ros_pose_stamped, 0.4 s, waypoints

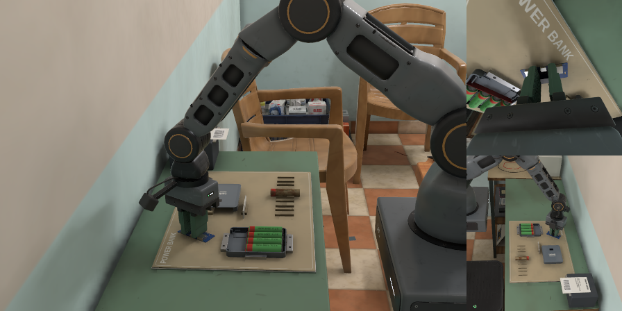R 530 -110 25, 0 0 -100, 85 -53 0, 16. Base. Camera 332 907 620, 10 -91 -40, -99 -10 -4
pose: {position: {x: 0.5304, y: -0.1100, z: 0.0246}, orientation: {x: 0.874, y: 0.486, z: 0.000, w: 0.002}}
gripper: {position: 0.0157}
base: {forward: 0.0000, left: 0.0000, turn_left: 0.000}

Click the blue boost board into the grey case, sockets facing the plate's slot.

pose: {position: {x: 0.5305, y: -0.1100, z: 0.0346}, orientation: {x: 0.874, y: 0.486, z: 0.000, w: 0.002}}
gripper: {position: 0.0073}
